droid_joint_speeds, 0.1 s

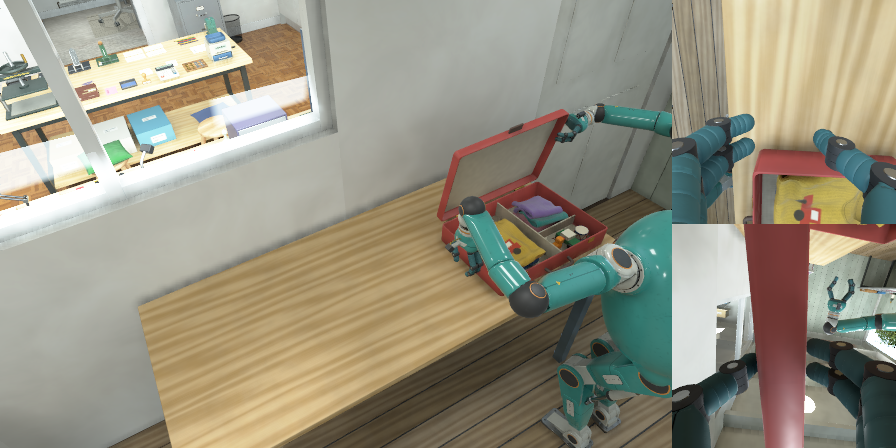R joints 117 77 -95 71 19 69 -20, 607 -162 341, 5 100 -1, -97 5 -22, 38, tips 0 -28 145, 12 27 146, -12 27 146. L joints 138 118 -98 109 -74 102 17, 376 482 212, 0 1 -100, 100 -4 0, 50, tips 0 34 146, 12 -33 147, -12 -33 147. Torso joints 395. Base. Camera -330 1267 1334, 67 -33 -67, -51 -85 -9

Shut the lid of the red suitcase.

[-0.09, 0.24, 0.11, 0.46, -0.03, -0.22, -0.40, 0.70, 0.000, 0.000, 0.000, 0.000, 0.000, 0.000, 0.000, 0.000, 0.000, 0.01, 0.01, 0.01, 0.02, 0.00, 0.01, 0.01, 0.60, 0.000, 0.000, 0.000, 0.000, 0.000, 0.000, 0.000, 0.000, 0.000, 0.000, 0.000, 0.000, 0.00]
